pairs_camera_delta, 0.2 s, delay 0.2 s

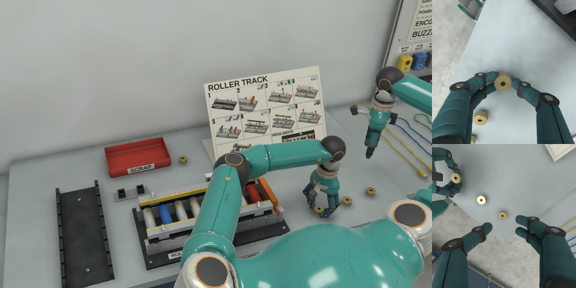R 464 12 1327, -1 78 62, 38 -57 73, 39, tips 0 -29 145, 12 28 146, -12 27 146. L 313 195 1342, -1 78 63, -74 -43 52, 22, tips 0 20 146, 12 -19 147, -12 -19 147. Base. Camera 1003, 0 -78 -62

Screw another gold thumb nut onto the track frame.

R: position x=+0 y=+0 z=+0 grip=+1 thumb thumb_x=+0 thumb_y=+0 thumb_z=+0 index index_x=+0 index_y=+0 index_z=+0 middle middle_x=+0 middle_y=+0 middle_z=+0 | L: position x=+0 y=+0 z=+0 grip=-16 thumb thumb_x=+0 thumb_y=-11 thumb_z=-5 index index_x=+0 index_y=+7 index_z=-3 middle middle_x=+0 middle_y=+9 middle_z=-4
